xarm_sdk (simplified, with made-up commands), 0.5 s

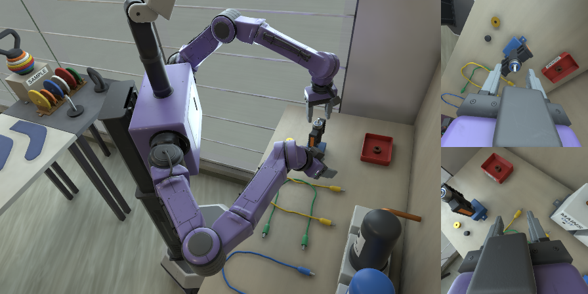R 543 -200 1025, 64 30 -71, 42 -91 0, 52. L 562 10 1053, 0 0 -100, 99 11 0, 54. Base. Camera 325 -840 1838, -10 69 -72, 99 0 -14
right.set_servo_cartesian([543.5, -199.8, 1025.2, 179.9, -44.9, 25.2])
right.set_gripper_position(468)
left.set_servo_cartesian([562.1, 9.6, 1053.2, 179.8, -0.2, 96.4])
left.set_gripper_position(491)
base.move(0.0, 0.0, 0.0)

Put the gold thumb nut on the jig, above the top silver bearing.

right.set_servo_cartesian([543.2, -199.7, 1025.3, 179.8, -44.9, 25.2])
left.set_servo_cartesian([488.8, 62.8, 1053.1, 180.0, -0.1, 76.0])
